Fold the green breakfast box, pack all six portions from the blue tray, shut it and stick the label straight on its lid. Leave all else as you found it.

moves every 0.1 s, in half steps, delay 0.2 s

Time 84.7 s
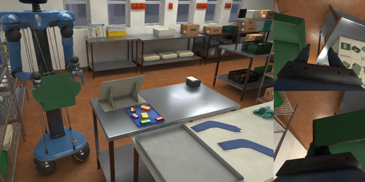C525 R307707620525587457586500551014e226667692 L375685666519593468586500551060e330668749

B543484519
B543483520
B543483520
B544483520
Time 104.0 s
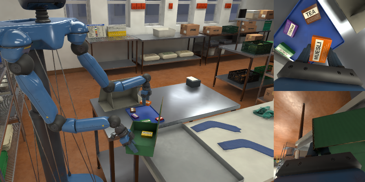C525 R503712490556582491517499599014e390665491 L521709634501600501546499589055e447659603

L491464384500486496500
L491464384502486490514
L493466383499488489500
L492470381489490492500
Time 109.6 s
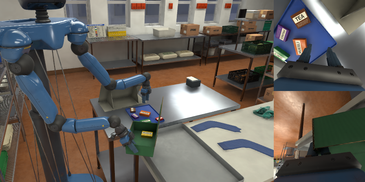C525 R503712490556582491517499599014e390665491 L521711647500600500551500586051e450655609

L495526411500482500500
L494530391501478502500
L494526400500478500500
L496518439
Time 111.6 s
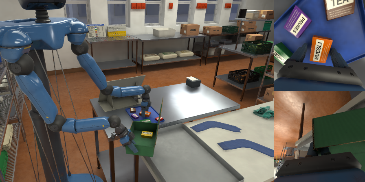C525 R503712490556582491517499599014e390665491 L520730623499600500535500594080e445660599

hold
hold
L499500498500500500468
hold
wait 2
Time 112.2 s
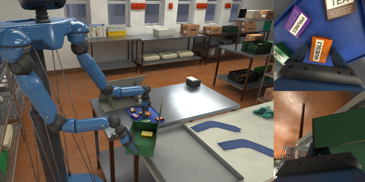C525 R503712490556582491517499599014e390665491 L520730623499600500535500594080e445660598

hold
hold
hold
hold
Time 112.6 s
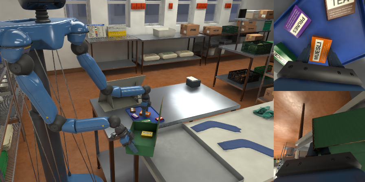C525 R503712490556582491517499599014e390665491 L520730623500600500535500594054e445660598

L499470498500500500493
L500418496500500500504
L497394472500498500500
L493404437500494500500
L492420408499492498500
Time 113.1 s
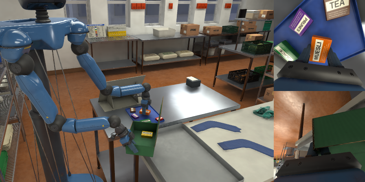C525 R503712490556582491517499599014e390665491 L520722622500600500535500594054e444661598

L491432393496490493500
L492440386495488489500
L492446386492490488500
L493458383494492492500
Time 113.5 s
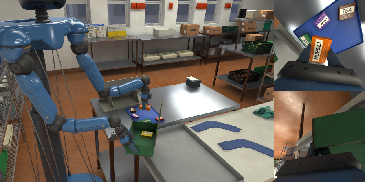C525 R503712490556582491517499599014e390665491 L519703604503600500530499595054e440663592

L494476377496492497500
L497488374
L498496371498498501500
L498500371499496503500
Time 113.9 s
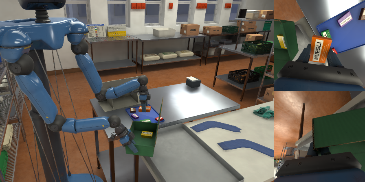C525 R503712490556582491517499599014e390665491 L517694578509600497523501597054e437664584

L498502371500496504500
L498502371502498508500
L498500371503498510500
L498506376503496510500
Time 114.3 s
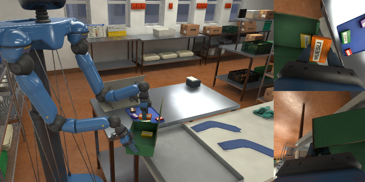C525 R503712490556582491517499599014e390665491 L517694550507600498520501598054e441662575

L498518385502496508500
L498538416
L499560462498500501500
L498574492
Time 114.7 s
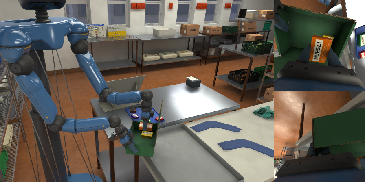C525 R503712490556582491517499599014e390665491 L517696523500600501518499598054e449655562

L499578503
L499568503
L500550500
L499528498
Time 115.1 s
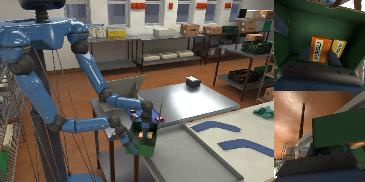C525 R503712490556582491517499599014e390665490 L517711518499600500518500598054e449655560

L499510498
L498502501
hold
hold
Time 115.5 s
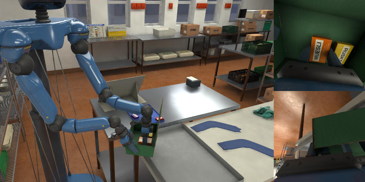C525 R503713490556582491517499599014e390665491 L517719518500600500518500598054e449655560

L498500501500500500515
L498500501500500500510
hold
hold
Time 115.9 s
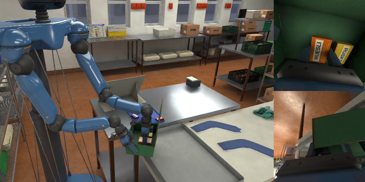C525 R503712490556582491517500599014e390665491 L517719518500600500518501598054e449655560

hold
L500500500
L500478500
L500440500
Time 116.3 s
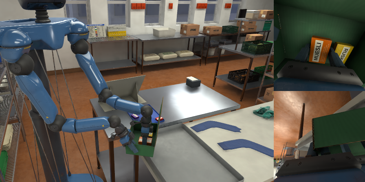C525 R503712490556582491517499599014e390665491 L517719519499600500518500598064e449655560

L500412500498500501500
L498400501
L497414521499498498500
L497442557499494494500
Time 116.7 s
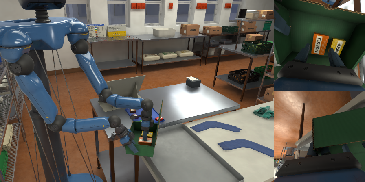C525 R503712490556582491517499599014e390665491 L517705519499600499518501598064e449655560

L498472589498490492500
L498490606496488493500
L495498615496488493500
L495500615498488492500
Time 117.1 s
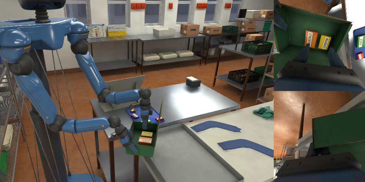C525 R503712490556582491517499599014e390665491 L516694532505600497513502599064e446658566

L497506614499486494500
L500512612499482498500
L506522609500476504500
L510536605503470510500
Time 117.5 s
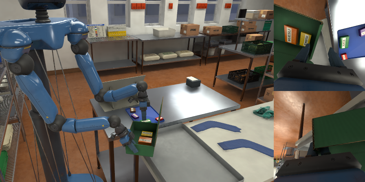C525 R503712490556582491517499599014e390665491 L515695558510599495502504600064e438664577

L515548600504464512500
L518554598505460513500
L515564582505464511500
L508582556504476503500
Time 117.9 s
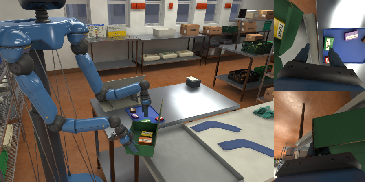C525 R503712490556582491517499599014e390665491 L518703581503600498478503597064e438664584

L503572532502486499500
L499534512
hold
hold
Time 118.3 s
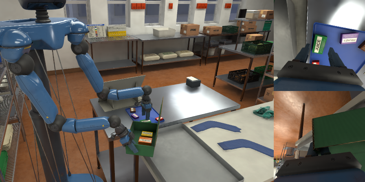C525 R503712490556582491517499599014e390665491 L519718592500600500462500592064e440663588

hold
hold
L502522499500504500500
L504542498500508500500
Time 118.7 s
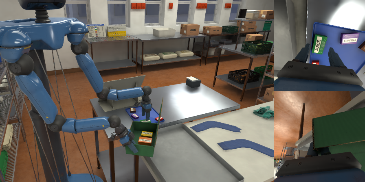C525 R503712490556582491517499599014e390665491 L519718592500600500462500592064e440663588

L502544499500506500500
L500536500
L498522501
hold
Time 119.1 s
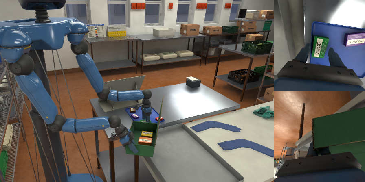C525 R503712490556582491517499599014e390665491 L520727592500600500465500594064e440663588

hold
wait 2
L499498498500500500475
hold
L500500500
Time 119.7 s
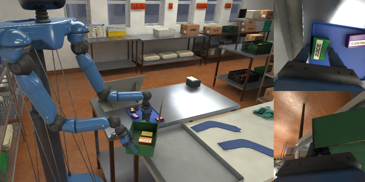C525 R503712490556582491517499599014e390665491 L520728592500600500465500594064e440663588

hold
hold
hold
hold
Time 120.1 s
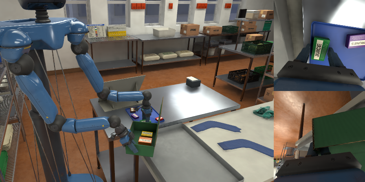C525 R503712490556582491517499599014e390665491 L520728592500600500465500594053e440663588

hold
L499472498500502500500
L497426495
L495400476500510500500
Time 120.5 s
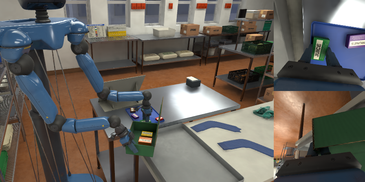C525 R503712490556582491517499599014e390665491 L520728592500600500466500594045e440663588

L489404447500522500500
L486418424499530498500
L485428411496534493500
L486438402495536489500
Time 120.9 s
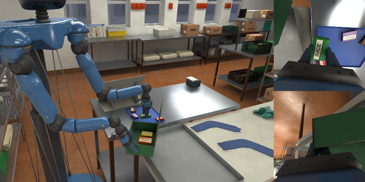C525 R503712490556582491517499599014e390665491 L519708584501600500477500597045e439664586

L490450395496534488500
L497466392498528492500
L507482389501524502500
L515496387502520508500
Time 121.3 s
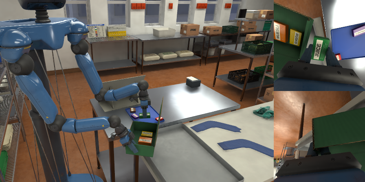C525 R503712490556582491517499599014e390665491 L516696562509600497502503600045e438664580

L517508391503516510500
L512532418503512510500
L503568462502506508500
L499580494
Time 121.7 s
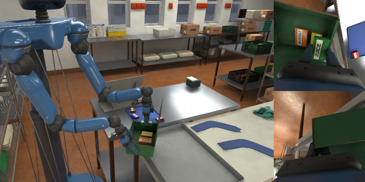C525 R503712490556582491517499599014e390665491 L520696538502600499516501599045e446659570

L497564504
L497538504
hold
L500502500
